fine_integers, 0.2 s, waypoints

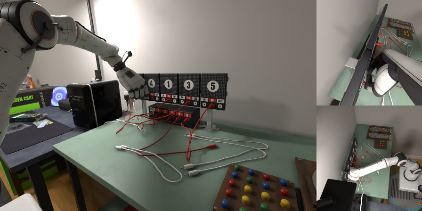R 746 204 900, 40 22 -89, -3 -97 -26, 0, tips 23 54 155, 26 79 157, 9 65 89, -15 62 79, -32 60 72. Base. Camera 125 -385 1097, 77 58 -28, 59 -81 -6
74590,20441,90039,-28310,1247,-5799,0,2328,5422,15461,2579,7916,15739,941,6458,8896,-1464,6167,7866,-3160,5961,7173,0,0,0

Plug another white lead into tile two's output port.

75263,20535,90369,-28297,1180,-5881,0,2890,8066,13814,3179,5264,13838,939,6412,8843,-1498,6166,7850,-3103,5951,7133,-3,0,1
